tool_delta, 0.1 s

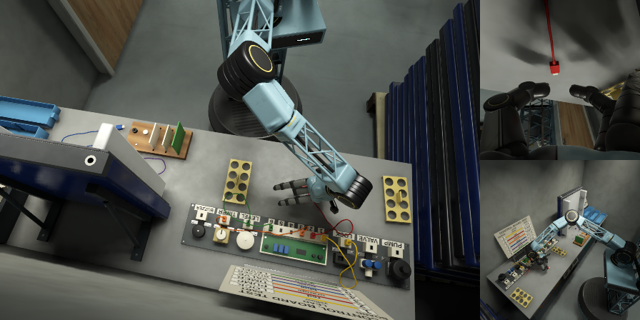R 220 1079 326, -33 87 36, -89 -16 -44, 33, tips 0 -29 158, 30 122 159, 0 27 160, -30 119 162. Base. Camera 1140, -3 93 37, 100 3 0

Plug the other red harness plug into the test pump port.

R507499515499496490499t500500500i500503497m500501501r500505494 B500500500
